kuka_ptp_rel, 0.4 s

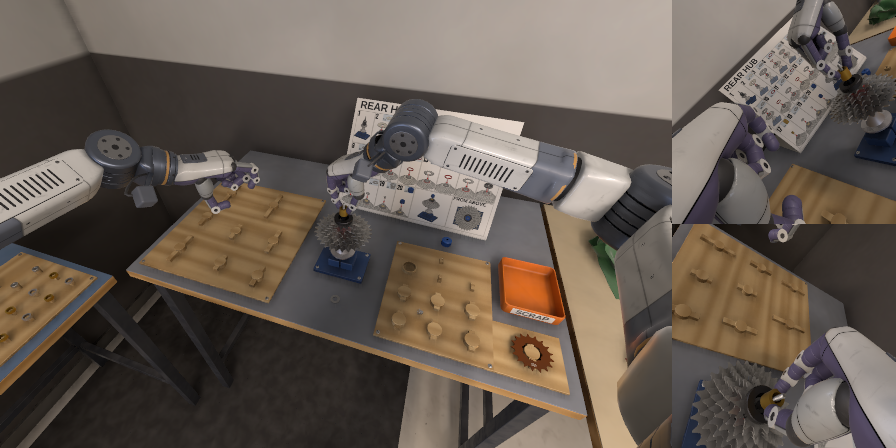R joints 79 53 -76 102 76 -59 14, 594 -186 180, 2 1 -100, 81 59 2, 4, tips 16 33 124, 16 60 125, 7 45 63, -10 43 56, -22 42 51. L joints 86 30 -91 70 137 -42 -60, 660 13 197, 10 -39 -91, -23 89 -40, 29, tips 17 -16 107, 16 -78 108, 6 -43 74, -10 -40 66, -21 -39 60. Torso joints 701. Base. Head -17 43. Camera 129 -24 591, 70 -21 -69, -29 -96 0

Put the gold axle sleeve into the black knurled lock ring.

R: PTP_REL {A1 -0.92, A2 -0.02, A3 -0.27, A4 -0.07, A5 -0.77, A6 0.88, A7 0.05}
R: GRIP(0.0)
L: GRIP(29.3)
